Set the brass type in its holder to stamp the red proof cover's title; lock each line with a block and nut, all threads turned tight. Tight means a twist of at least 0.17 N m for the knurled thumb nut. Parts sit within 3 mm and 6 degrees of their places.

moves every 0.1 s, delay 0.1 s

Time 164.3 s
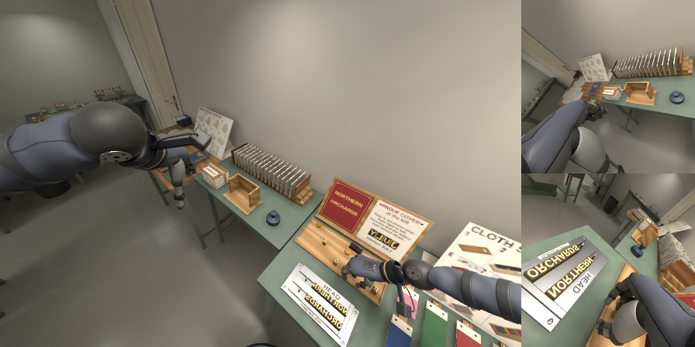C540 R583677306499600500420500560015t515526624i516568625m506544574r490541566l479539560e636573247 L455577326500600500509500400096t515512623i521394624m504394625r487393622l472396602e381547281

R514500504500513499500
R513500504500513500500
R513500503500513500500
R512500503500513500500
R512500503500514500500e500507486
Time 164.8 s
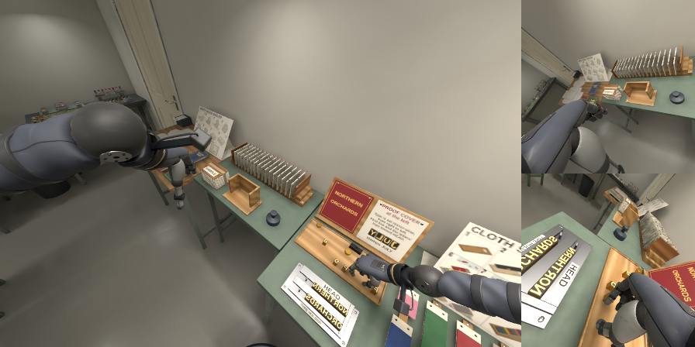C540 R590677308500600500438500578015t515526624i516568625m506544574r490541566l479539560e637569247 L455577326500600500509500400096t515512623i521394624m504394625r487393622l472396602e381547281

R513501503500514500500e500506486
R513500503500513499500e500506485
R514500504500515499500e499510482
R522500507500524500500e495523468
R531500509501532500500
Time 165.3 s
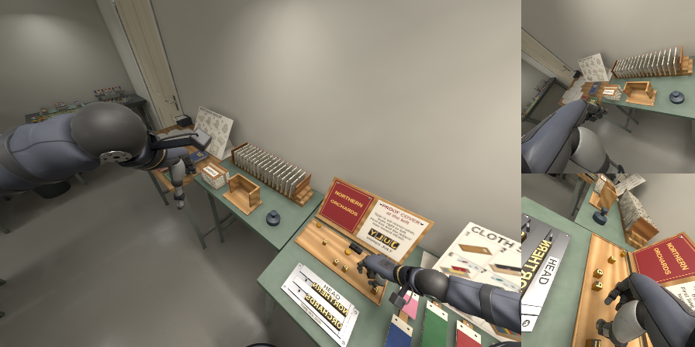C540 R598677309500600500460500592015t515526624i516568625m506544574r490541566l479539560e637573239 L455577326500600500509500400096t515512623i521394624m504394625r487393622l472396602e381547281

R531501506500531500500
R524503505500525500500
R514506505500515499500
R506509503500507499500
R501506502
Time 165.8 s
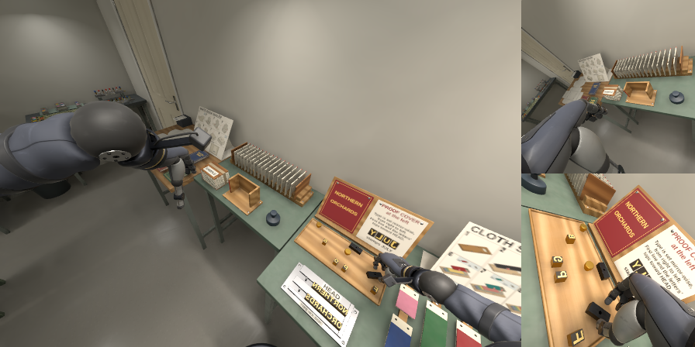C540 R611678313500600500507500600015t515526624i516568625m506544574r490541566l479539560e631589223 L455577326500600500509500400096t515512623i521394624m504394625r487393622l472396602e381547281

R500502500
hold
hold
R500502501
R500505502
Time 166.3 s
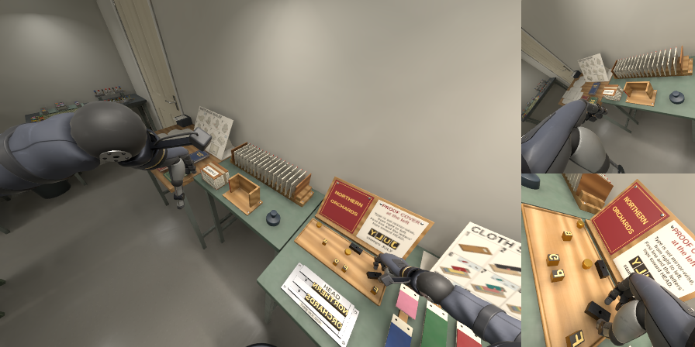C540 R612680313500600500509500600015t515526624i516568625m506544574r490541566l479539560e630591223 L455577326500600500509500400096t515512623i521394624m504394625r487393622l472396602e381547281

R500511502
R500514501
R500511500
R500505499t500503500i500496500
Rt500504500i500495500
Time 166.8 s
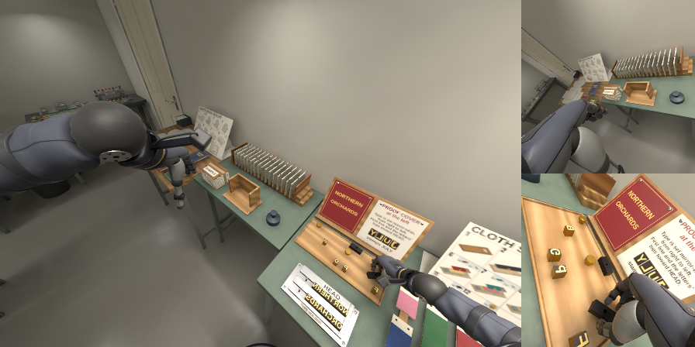C540 R612685314500600500509500600015t515526624i516568625m506544574r490541566l479539560e628595223 L455577326500600500509500400096t515512623i521394624m504394625r487393622l472396602e381547281

R500500500t500504500i500495500
Rt500504500i500495500
Rt500503500
Rt500501500i500497499
Rt501506498i501492497m500500499r500500499l500500499
Rt501511497i502487496m500500497r500500497l501500497
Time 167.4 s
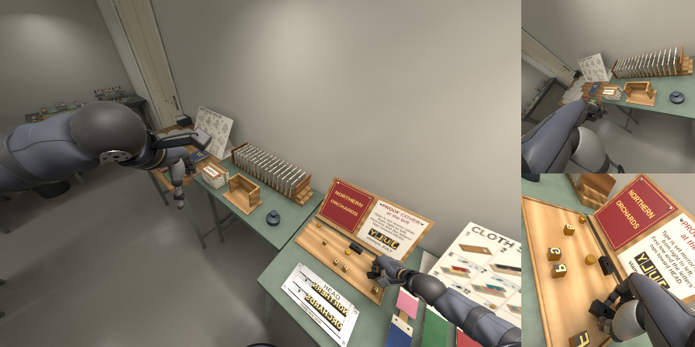C540 R612685314500600500509500600008t515530624i515563626m506544574r490541566l479539560e628595223 L455577326500600500509500400096t515512623i521394624m504394625r487393622l472396602e381547281

R500499500t501514496i502487496
R500494500t501514496i502487496m500500497r500500497l501501497
R500488500i502487496m500500497r500500497l501500497
R498482500t501514496m500500497l500500498
R493480499500502500500m500500497r500500497l500500498
